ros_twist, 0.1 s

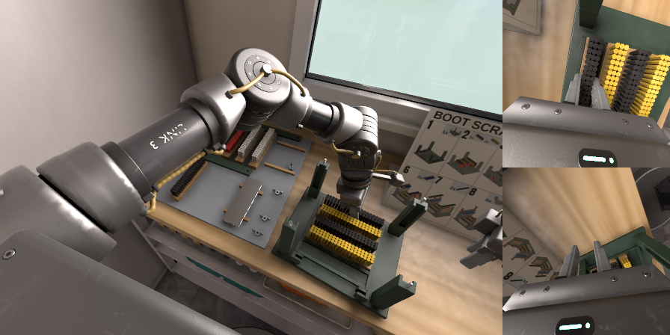R 461 -318 146, 0 0 -100, -90 44 0, 28. L 546 -110 49, -5 -31 -95, -99 16 0, 20. Base. Camera 123 30 629, 61 25 -76, 38 -93 0

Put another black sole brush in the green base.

right_twist: {linear: {x: 0.000, y: 0.000, z: 0.000}, angular: {x: 0.00, y: 0.00, z: 0.00}}
right_gripper: {position: 0.028}
left_twist: {linear: {x: 0.000, y: 0.000, z: 0.000}, angular: {x: 0.00, y: 0.00, z: 0.00}}
left_gripper: {position: 0.035}
cmd_vel: {linear: {x: 0.000, y: 0.000}, angular: {z: 0.00}}
